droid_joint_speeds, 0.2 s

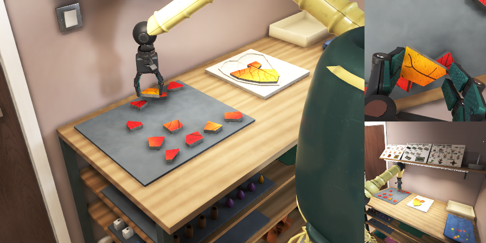R joints 118 6 37 77 -44 -56 82, 867 12 83, 1 0 -100, 63 78 1, 72. Torso joints 595. Base. Camera -217 861 855, 60 -57 -56, -70 -71 -3

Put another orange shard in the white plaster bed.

[0.19, 0.39, -0.15, 0.47, -0.15, 0.17, -0.06, 0.44, 0.005, 0.000, 0.000, 0.00]
